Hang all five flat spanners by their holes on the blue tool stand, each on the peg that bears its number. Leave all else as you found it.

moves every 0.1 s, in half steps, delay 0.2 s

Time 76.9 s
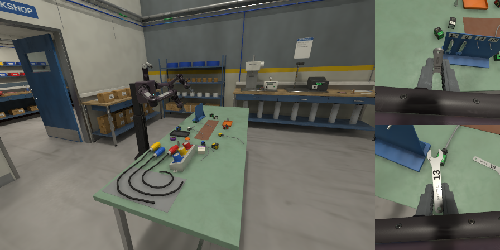C520 R490628707557582500500500400013e408581648 L515582797565569468457500410013e430565872

hold
hold
hold
hold
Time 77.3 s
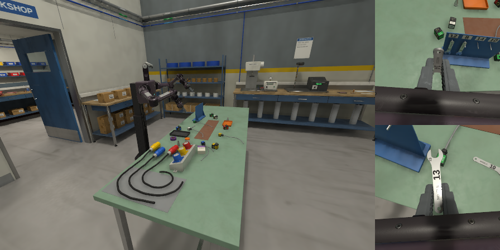C520 R490627707557582500500500400013e408581647 L514581797566569468457500410013e430565873

hold
L490512487e502496498
L483528474e502498498
L477550456e505510493
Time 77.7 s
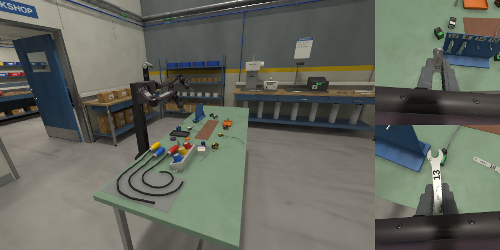C520 R490628707557582500500500400013e408581648 L514582796565569468457500410013e430564873

L471568439
L472578429
L475584426
L481584424
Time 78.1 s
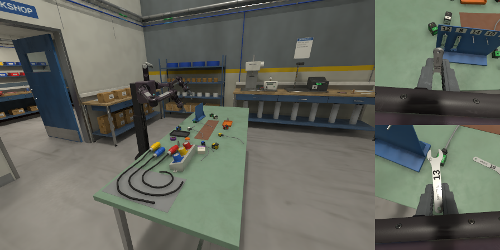C520 R490628707557582500500500400013e408581648 L510594786566569469457500410013e432568870

L487582423500502498500
L499582424
L514580426
L530570432
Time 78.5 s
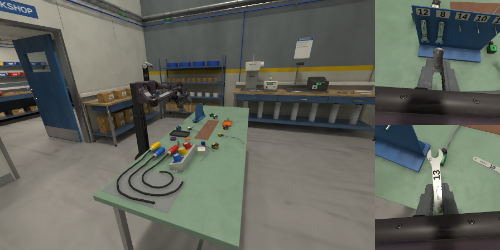C520 R490628707557582500500500400013e408581648 L507613769566568468456500410013e437578860

L542556441
L543538457
L537524474
L527512487
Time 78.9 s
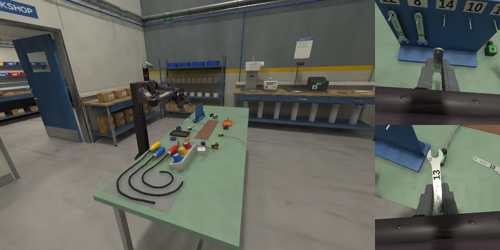C520 R490628707557582500500500400013e408581648 L514628754565569468456500410013e442584848

L517506492
L510500497
hold
hold
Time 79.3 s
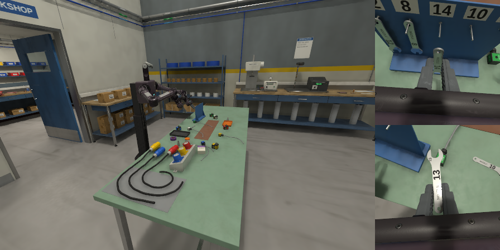C520 R490628707557582500500500400013e408581647 L520631751566568468456500410013e443585844

hold
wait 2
L498498504
hold
hold
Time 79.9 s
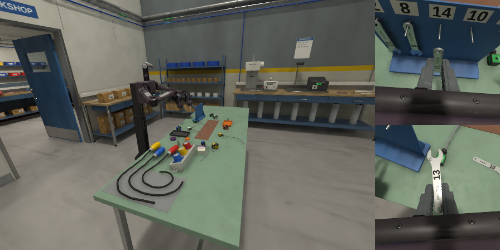C520 R490628707557582500500500400013e408581647 L520631751566568468456500410013e443585845

hold
L506498495
L511496491
L513496490
L513500492
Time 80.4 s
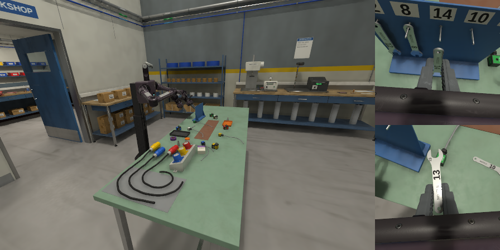C520 R490628707557582500500500400013e408581648 L522631750566568468456500410013e444585843

L511500495
L512500497
L513500494
L513500492
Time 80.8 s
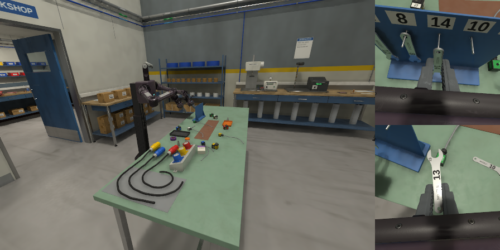C520 R490628707557582500500500400013e408581648 L525631748566568468456500410013e445584840

L513500494
L509502495
L504500498
hold
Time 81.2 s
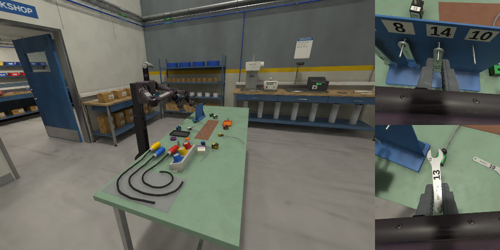C520 R490628707557582500500500400013e408581647 L529632746566568468456500410013e446584837

L498498502
hold
L498498502500500500521
hold
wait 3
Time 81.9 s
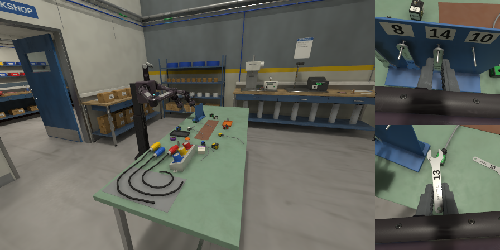C520 R490628707557582500500500400013e408581647 L529632746566568468456500410013e446584837

hold
L496498502
L487496508e501494506
L477496513
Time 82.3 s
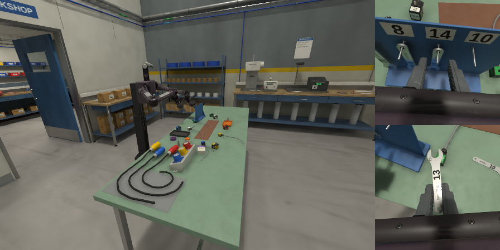C520 R490628707557582500500500400013e408581647 L529632746566568468456500410034e446584837

L464492520
R496498504498498500500 L449490530500500500508
R496500517488488499500e519488510 L435480546
R495502531475474497500e532470514 L425472563
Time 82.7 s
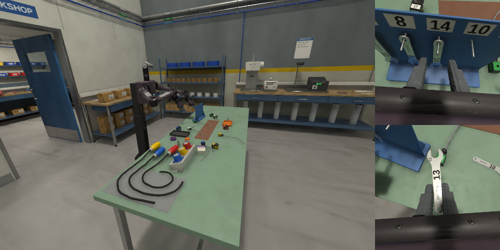C520 R490628707557582501501500400013e408581648 L523631749566568468456501410034e444584844

R492504537459456495500e538452516 L427464581
R488504536443440496500e545442521 L436456592
R490504533435434497500e550436534 L449452598
R495506531434434500500e553428544 L463448601
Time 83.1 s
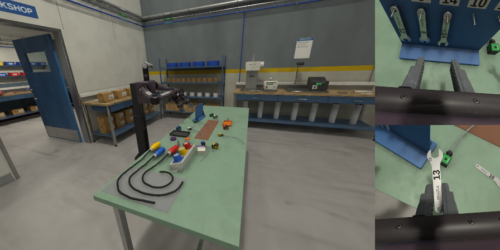C520 R489629714560580495532470410013e416571651 L506623767566568468456500410042e435582861

R501504530432434504500e559418558 L475446601
R505502530430436506500e559418574 L483450595
R509500529430438506500e552426583 L490460574
R513500527430438508500e544442586 L495472547
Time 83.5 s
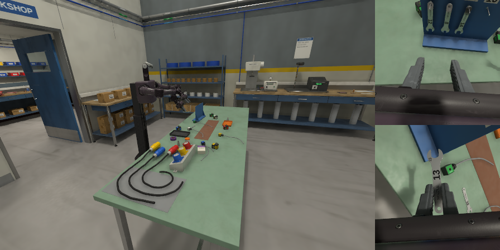C520 R489630720563576486564439453013e428554663 L500614786566568468456500410042e422574878

R517498524429440512500e534442589 L496486521
R521496522429442514500e528454589 L498494504
R522496520427442514500
R524498517427444516500
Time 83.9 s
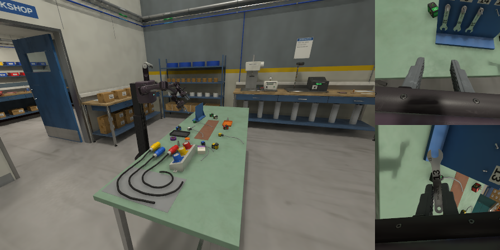C520 R493630726567571477574437522013e436541682 L500609795566568468456500410042e417571881

R526496515428446520500
R530496513430448520500
R537500508444460517500
R544504501461474513500
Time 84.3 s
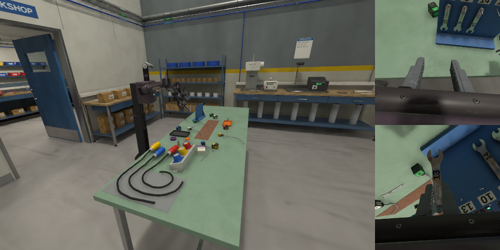C520 R501630731570564467555482581013e439538698 L500609795566568468456500410042e417571881

R538508494481486506500
R525508489
R511504491
hold
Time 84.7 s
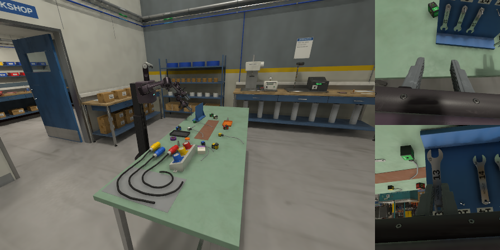C520 R509631730570561464545501589013e439540703 L500609795566568468456500410042e417571881

R496498498
hold
hold
L498498498
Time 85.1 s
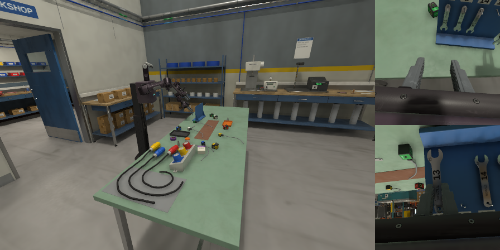C520 R509632730570561464545500589013e439540703 L500609795566568468456500410042e417571881

L498498496
L497498494
hold
hold
hold
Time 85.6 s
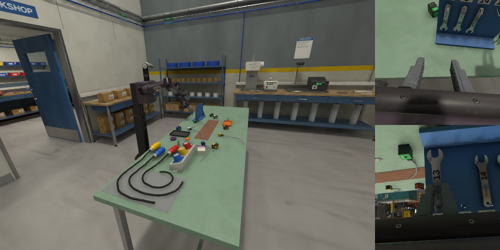C520 R509632730570561464545500589013e439540703 L500609794566568468456500410042e418571881

R505496491
R515494486
R517496486
R513500490
R511500491
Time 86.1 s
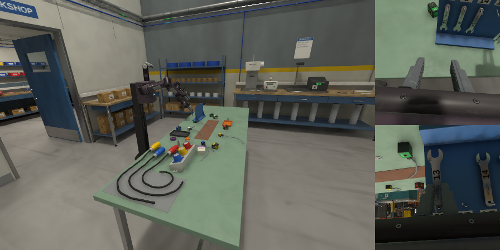C520 R512631728570561464545500589013e439540702 L500609794566568468456500410042e418571881

R511500491
R511500491
R513502488
R513502490
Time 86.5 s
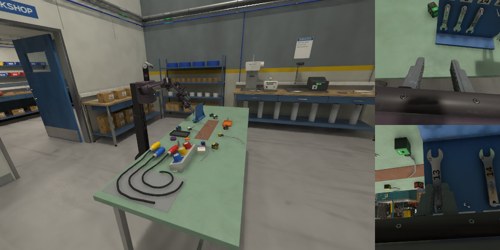C520 R515632726570561464545500589013e439540701 L500609794566568468456500410042e418571881

R509502493
R503500494
hold
hold
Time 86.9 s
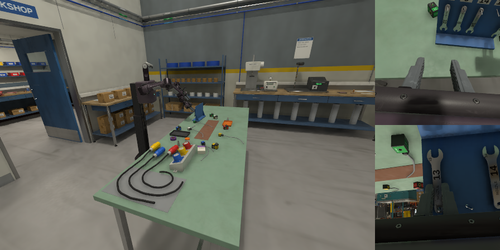C520 R518632725570561464545500589013e440541701 L500609794566568468456500410042e418571881

R498498498
R498498498500500500521
hold
hold
